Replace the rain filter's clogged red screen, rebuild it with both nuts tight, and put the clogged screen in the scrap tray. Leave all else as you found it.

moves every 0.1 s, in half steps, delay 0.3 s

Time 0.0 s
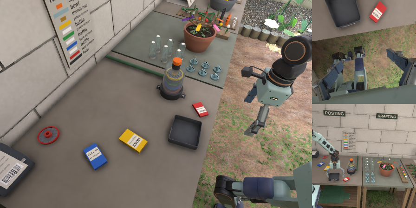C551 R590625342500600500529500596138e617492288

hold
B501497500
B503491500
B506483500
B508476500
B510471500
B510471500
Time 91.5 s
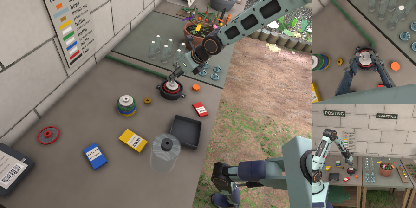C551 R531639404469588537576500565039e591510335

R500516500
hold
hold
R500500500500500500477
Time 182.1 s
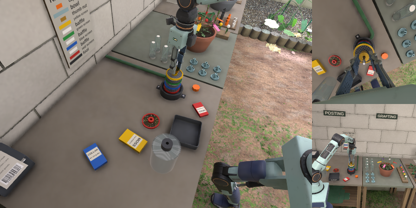C551 R530626405500600500571500570033e592522351

R501500498501608498500
R501500498501608498500e481500485
R501500498501610498500
R500500500501612498500
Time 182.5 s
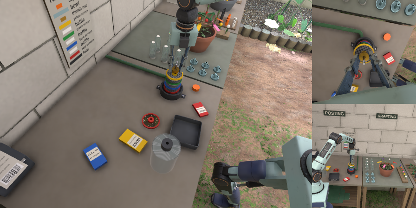C551 R530626405499600500600501494033e587521347

R500500500499610498500
R500500500499610498500
R500500500501610498500
R500500500501610498500
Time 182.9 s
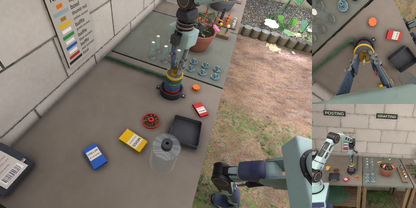C551 R530626405500600500563501422033e582521343

R500500500500610500500e483504487
R500500500500604500511
R500500500500560500500
R500500500500512500500
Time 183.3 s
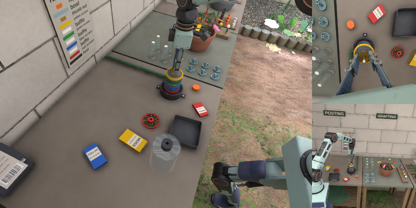C551 R530626405500600500486500401033e577521339

R500500500500454500500
R500500500500412500500
R502500501500394500500
R502500501500390500500
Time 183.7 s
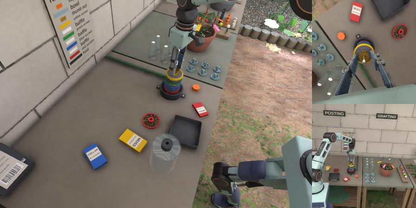C551 R530626404500600500443500418044e575522337

R500500500500390500500
R500500500500392500500e525498521
R500500500498390499500
R500500500498390501500
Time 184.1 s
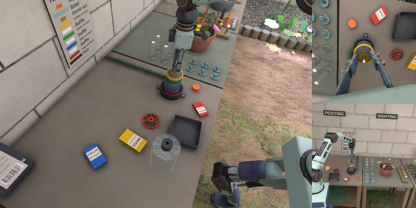C551 R530626404500600500513500401044e579521340

R498502499499390502500
R500500500500392500500
R500498500500390500500
R500500500498390499500
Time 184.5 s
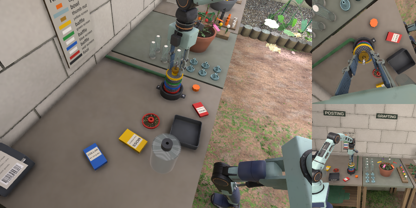C551 R530626404500600500582500442044e584521344

R502500501498390499500e525506523
R500500500499390502500
R500500500499390502500
R500502500500392500500
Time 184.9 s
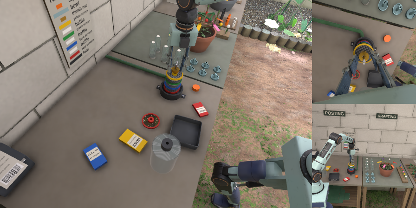C551 R530626404500600500598500521044e588522348

R500502500500390500500
R500500500500390500500
R500498500500392500500e523514523
R500500500498392499500
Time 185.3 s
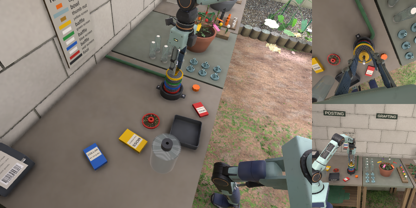C551 R530626405500600500551500586044e593523352

R500502500498390499500
R498500499500390500500
R498500499499390502500
R500500500499390502500
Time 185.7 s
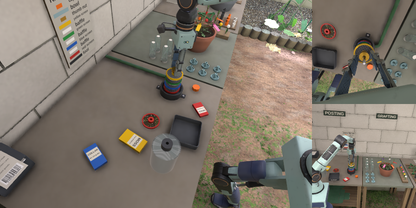C551 R530626404500600500472500596044e597526357

R500500500500390500500e521518520
R500500500500400500480
R499500502500434500500
R500500500500474500500
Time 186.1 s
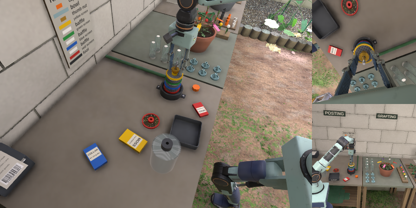C551 R530626404499600500410500543044e601528360

R500500500500494500500
hold
hold
hold
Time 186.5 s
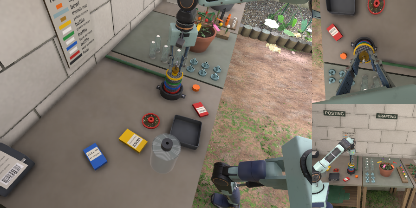C551 R530626405500600500400500494033e603531363

hold
R500500500500546500500
R500500500500592500500
R500500500500610500500
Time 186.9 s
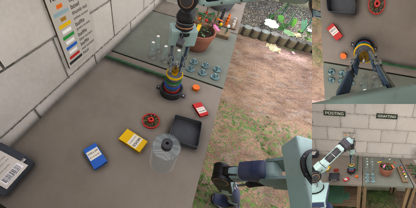C551 R530626405500600500400500494032e603531363

R500500500500610500500
R500500500501610498500e484486483
R500500500501610498500
R500500500501610498500
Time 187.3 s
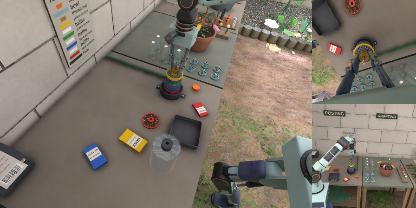C551 R530626405499600499417500556032e601528360

R500500500501610498500
R500500500501612498500
R500500500500610500500e484490483
R500500500500610500500
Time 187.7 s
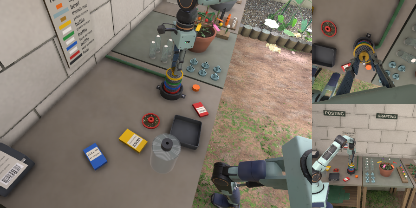C551 R530626405500600500485500599032e597525356

R500500500500610500500
R500500500501612498500
R500500500501612498500
R500500500501612498500e482496483
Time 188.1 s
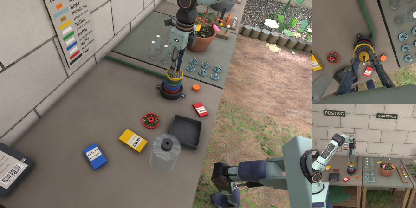C551 R530626405499600500563500578032e593523352

R500500500502610499500
R500500500502610499500
R500500500501610498500
R502500501501610498500
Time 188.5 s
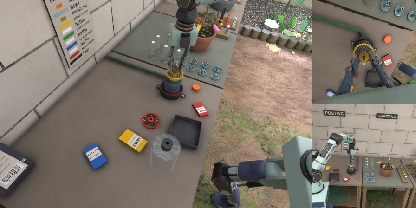C551 R530626405500600500600500505032e588522348

R502500501501612498500
R502500501501610498500e481500485
R502500501501610498500
R502500501501610498500
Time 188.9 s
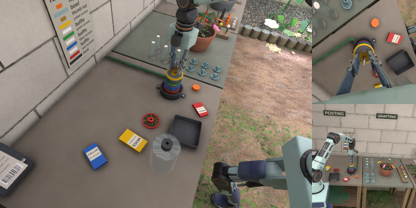C551 R530626405500600500571500429031e583521344

R502500501501610498490
R502500501501608498500
R502500501501604498500
R502500501501566498500
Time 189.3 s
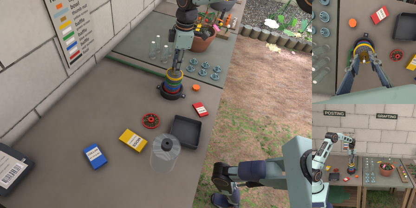C551 R530626405500600500495500400031e578521340

R502500501501524498500
hold
hold
R502500501501496498513
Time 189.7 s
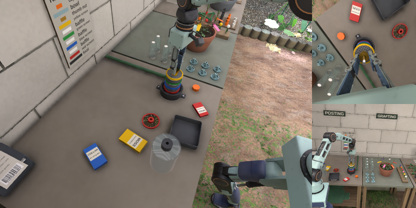C551 R530626405499600500440499420030e574522337

R502500501501486498500
R500500500500450500500e513498512
R498500499500412500500
R500500500500394500500
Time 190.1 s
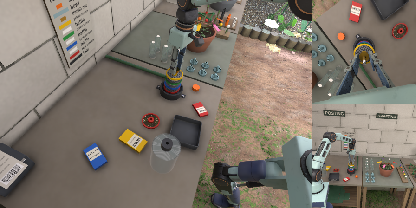C551 R530626405500600500441500419037e574522337

R498500499500392500500
R500500500500390500500
R500498500500392500500
R501500498499392502500e527498522
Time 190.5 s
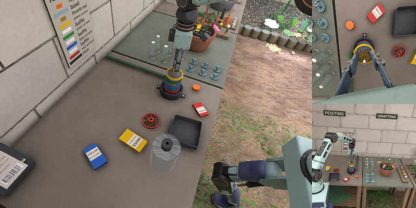C551 R530626405500600500503500400044e577521339

R499500498498390501500
R500500500498390499500
R500500500500392500500
R500500500500392500500
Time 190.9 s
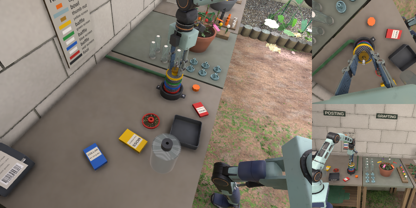C551 R530626404500600500575500434044e582521343

R500500500500390500500
R500502500500390500500e527506524
R500500500498390501500
R500500500498390501500
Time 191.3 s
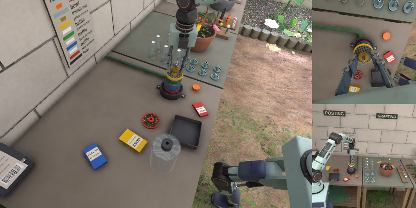C551 R530626405500600501599500510044e587521347

R498500499500390500500
R500500500500392500500
R500500500500392500500
R500500500500390500500
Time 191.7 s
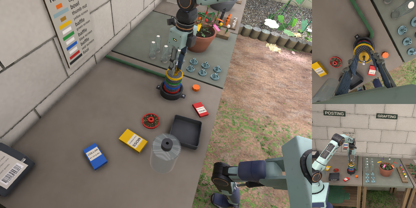C551 R530626404500600500559500581044e592523352

R500500500500392500500
R500500500498392499500e522518525
R500500500498392499500
R500502500499390502500
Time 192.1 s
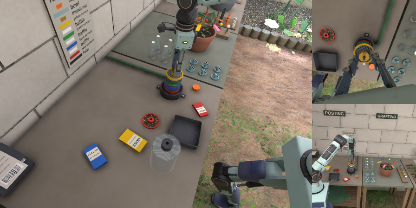C551 R530626404500600500481500598044e596524355

R500500500499390502500
R500500500500390500500
R498500499500396500480
R500500500500434500500
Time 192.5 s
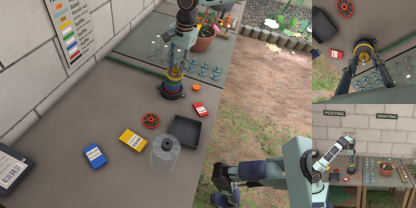C551 R530626404499600500415500553044e600528360

R500500500500474500500
hold
hold
hold
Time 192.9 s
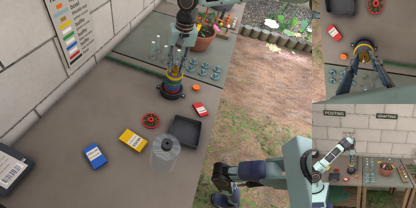C551 R530626405500600500400500495032e603531363

hold
R500500500500546500490e499498498
R500500500500592500500
R500500500500608500500
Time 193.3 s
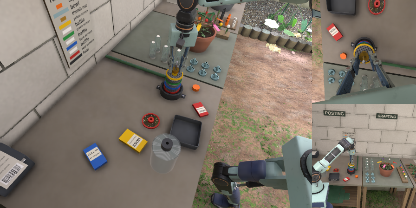C551 R530626404500600500400500494031e603531363

R500500500500474500490
hold
hold
hold
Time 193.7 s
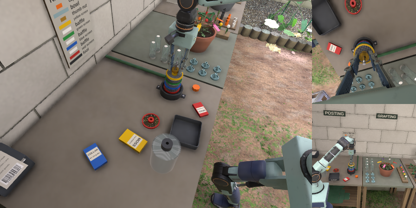C551 R530626404500600500411500545034e601529361

hold
R500500500500516500500
R500500500500526500500
R500500500500522500500
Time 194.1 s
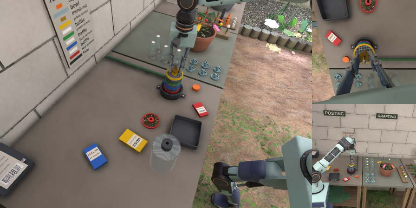C551 R530626405500600500401500514031e602530362

R500500500
hold
hold
R500500500500504500516
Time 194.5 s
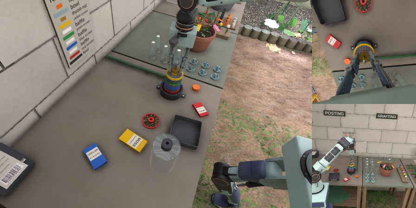C551 R530626405500600500403500524032e602529361

hold
hold
hold
hold
hold
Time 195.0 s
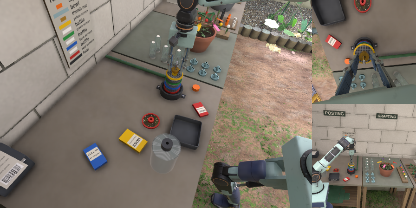C551 R530626405500600500403500525044e602529361

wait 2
R499478498500502500500
R499456489500510500500
R495450464500532500500e505464474
R492462438500554500500e504454464
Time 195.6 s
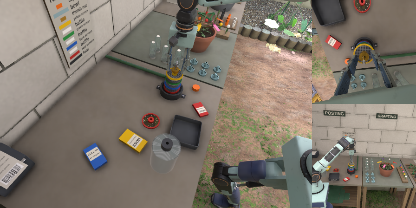C551 R530626404500600500403500526048e602529361

R490480421501568498500e495450455
R488494412501576498503
R487500410500580500500
R489500410500580500500
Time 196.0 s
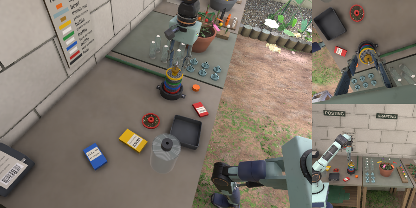C551 R529616395499600500415499553048e603522356

R488500412498580499500
R487502410498582499500
R487502410500582500500
R487500410500580500500
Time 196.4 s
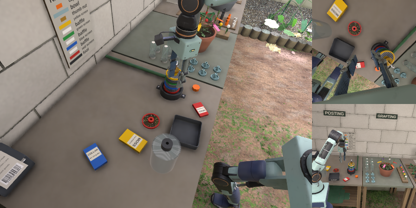C551 R526616375500600501459499591051e600511344

R487500410498580499500
R487500410498580499503e490482454
R488500412500580500500
R488500412500580500500
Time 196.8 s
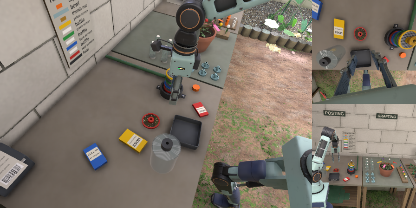C551 R523617355500600501519499598051e596504331

R487500410500580500500
R487500410500580500500
R489500416498574499500
R490500429498566499500
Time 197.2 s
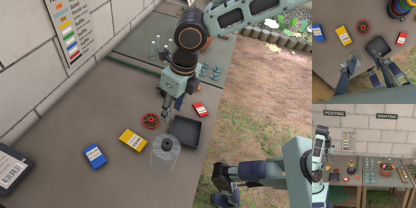C551 R521617336500600501572500570054e594500320

R491502448500550500500
R493500463500532500500
R497500481499516502500
hold
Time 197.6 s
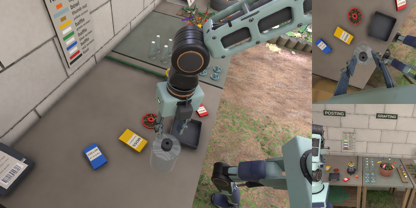C551 R518617318500600500597500524054e591498310

hold
R502500501498500499500
hold
hold
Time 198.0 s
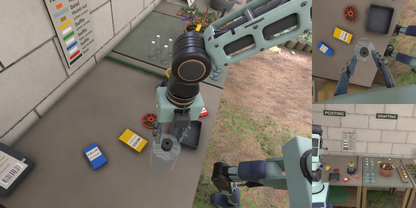C551 R518617315499600500599501514054e591498308

R500518500
R499536502
R499544502
R499540502
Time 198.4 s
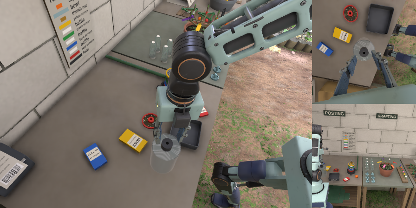C551 R518617315499600500599501513054e591498308

R500528500e486510513
R500516500
R500506500
hold
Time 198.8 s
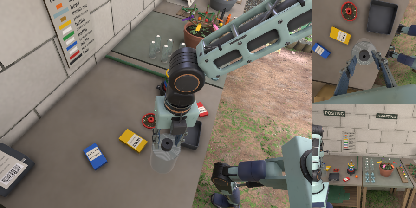C551 R518626315500600500599500514054e586501310

hold
hold
R500500500500500500472
hold
hold
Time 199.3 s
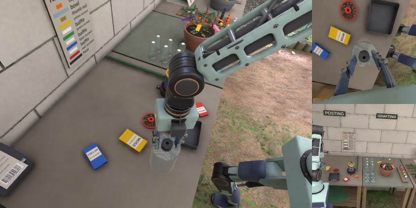C551 R518627315500600500599500514054e586501311

hold
hold
hold
hold
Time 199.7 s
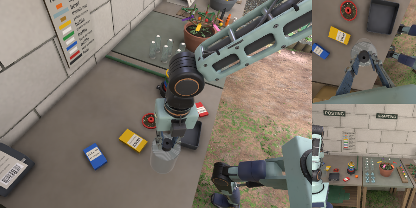C551 R518627315500600500599500514033e586501311

R500500500500500500490
hold
hold
hold
hold
